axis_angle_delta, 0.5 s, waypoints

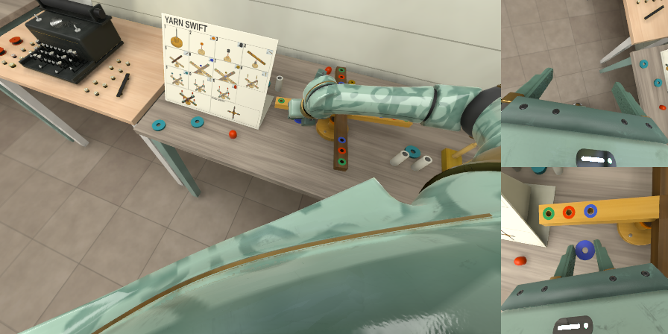R 460 -357 118, 47 -19 -86, -40 -92 -1, 35. L 419 383 333, 47 18 -86, 35 -94 -1, 110. Base. Camera 99 -25 638, 43 -18 -89, -39 -92 0

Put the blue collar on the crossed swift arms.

right position: -3.5 -11.5 3.3; rotation: 0.00 0.02 -1.00 18.2; gripper: 0.0
left position: 0.0 0.0 0.0
base: 0.0 0.0 0.0
